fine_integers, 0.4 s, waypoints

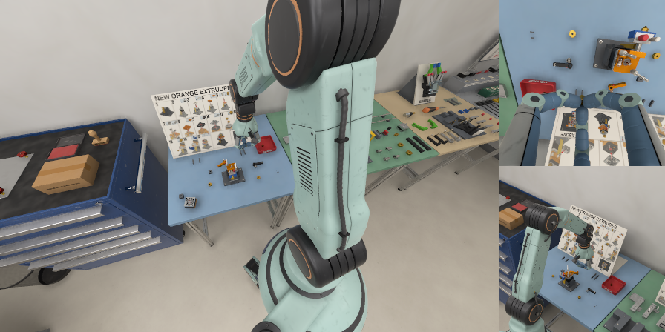R 413 -131 146, 1 -2 -100, 73 68 0, 5, tips 0 -10 133, 9 5 133, -10 6 133. Base. Camera 28 164 678, 45 -36 -82, -63 -77 0
41262,-13060,14559,12477,28686,-166,527,0,-1002,13295,876,535,13278,-1002,589,13315,0,0,0

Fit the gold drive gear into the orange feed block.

39849,-5003,14803,10698,29489,-56,110,0,-873,13197,669,422,13115,-793,493,13167,-10,10,1
